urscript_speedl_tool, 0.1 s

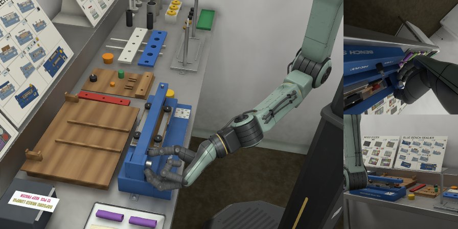R -18 748 679, -98 -1 18, -16 57 -81, 31, tips 19 30 148, 30 78 149, 8 82 149, -14 51 73. Base. Camera 855, 3 65 76, 100 -4 0

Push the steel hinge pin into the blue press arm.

speedl(in_tool([0.000, 0.000, 0.000, 0.00, 0.00, 0.00]), a=5)
rq_move(180)
set_thumb([0.000, 0.000, 0.000])
set_index([0.005, 0.011, 0.000])
set_middle([0.000, 0.000, 0.000])
set_ring([0.000, -0.009, 0.017])
set_base([0.000, 0.000, 0.00])
